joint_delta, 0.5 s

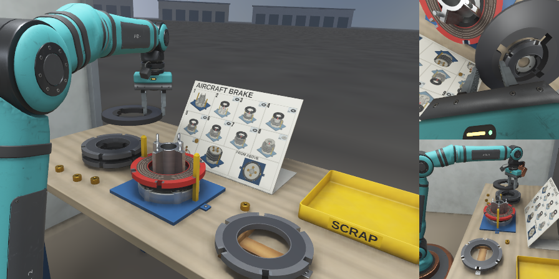R joints -2 11 82 -1 87 -18, 769 28 204, 0 -1 -100, -35 94 -1, 44. Camera -147 -336 482, 92 18 -35, 21 -98 4

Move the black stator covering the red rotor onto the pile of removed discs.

R431576468507456567490
